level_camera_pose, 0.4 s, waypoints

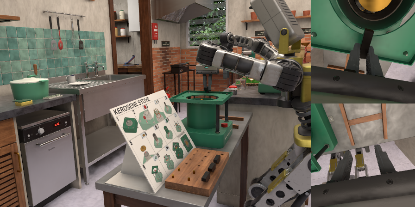R 394 166 1518, 0 100 0, 43 0 90, 45. L 262 209 1382, 0 100 0, -90 0 44, 13. Base. Camera 1207, -1 20 98, 100 4 0
R599541630500600500543500590045 L565552595500600500410500544013 B500500500

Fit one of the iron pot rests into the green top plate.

L566556595500600500410500544000
